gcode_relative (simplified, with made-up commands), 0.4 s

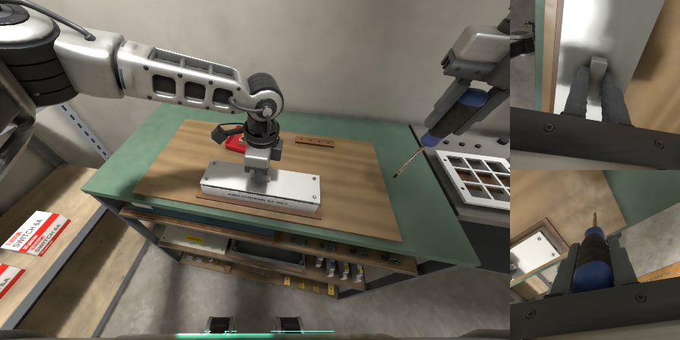R 370 -315 264, 0 0 -100, -47 -88 0, 29. L 405 -13 80, 0 0 -100, 98 -20 0, 15. Base. Head 0 50. Camera 117 0 449, 64 0 -77, 0 -100 0

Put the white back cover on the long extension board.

T1 G91 G1 X0.0 Y0.0 Z0.0 A0.0 B0.0 C0.0 S0.0
T2 G91 G1 X0.1 Y-0.3 Z-3.1 A0.0 B0.0 C0.2 S0.0
